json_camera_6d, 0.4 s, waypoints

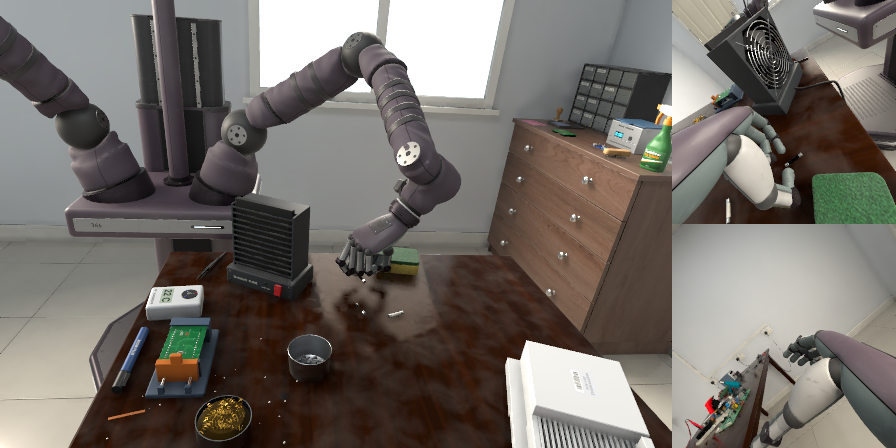R -665 36 550, 85 38 -36, -47 26 -84, 114, tips 15 -24 137, 21 109 141, 4 109 141, -13 110 136, -28 111 118. L 59 108 896, -9 86 50, 94 -8 32, 11, tips 16 -23 121, 16 -61 122, 7 -35 80, -8 -32 70, -22 -32 63. Camera 486, 6 -90 -42
{"right": {"position": [-0.665, 0.036, 0.550], "rotation": [0.224, -0.890, -0.396, -0.471, 0.257, -0.844], "gripper": 0.114, "thumb": [0.015, -0.024, 0.137], "index": [0.021, 0.109, 0.141], "middle": [0.004, 0.109, 0.141], "ring": [-0.013, 0.110, 0.136], "little": [-0.028, 0.111, 0.118]}, "left": {"position": [0.059, 0.108, 0.896], "rotation": [-0.315, -0.499, 0.807, 0.945, -0.082, 0.318], "gripper": 0.011, "thumb": [0.016, -0.023, 0.121], "index": [0.016, -0.061, 0.122], "middle": [0.007, -0.035, 0.080], "ring": [-0.008, -0.032, 0.070], "little": [-0.022, -0.032, 0.063]}}

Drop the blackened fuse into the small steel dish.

{"right": {"position": [-0.665, 0.036, 0.550], "rotation": [0.224, -0.891, -0.396, -0.471, 0.257, -0.844], "gripper": 0.114, "thumb": [0.015, -0.024, 0.137], "index": [0.021, 0.109, 0.141], "middle": [0.004, 0.109, 0.141], "ring": [-0.013, 0.110, 0.136], "little": [-0.028, 0.111, 0.118]}, "left": {"position": [0.052, 0.130, 0.898], "rotation": [-0.315, -0.499, 0.807, 0.945, -0.082, 0.318], "gripper": 0.010, "thumb": [0.015, -0.023, 0.121], "index": [0.015, -0.060, 0.123], "middle": [0.007, -0.035, 0.080], "ring": [-0.008, -0.032, 0.070], "little": [-0.022, -0.032, 0.063]}}
